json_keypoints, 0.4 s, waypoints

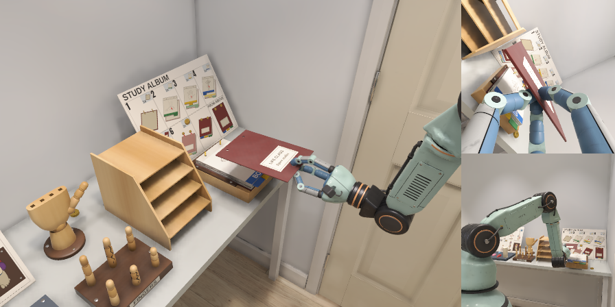R 646 -109 936, 98 18 6, 12 -83 54, 0, tips 0 -8 144, 8 4 146, -6 1 145. Base. Camera 257 502 1482, 58 -57 -59, -69 -72 1
{"arm": {"points": [528.3, -130.8, 928.8, 644.9, -100.8, 930.4, 647.3, -117.4, 941.2], "thumb": [0.0, -7.8, 144.0], "index": [8.0, 3.7, 145.7], "middle": [-5.9, 0.7, 145.1]}, "base": [0.0, 0.0, 0.000]}

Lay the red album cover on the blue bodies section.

{"arm": {"points": [672.3, -172.7, 929.1, 787.7, -135.2, 917.3, 793.5, -170.5, 941.8], "thumb": [0.0, 10.8, 132.1], "index": [-20.1, -11.4, 122.5], "middle": [21.4, -12.1, 122.0]}, "base": [0.2, 0.0, 0.000]}
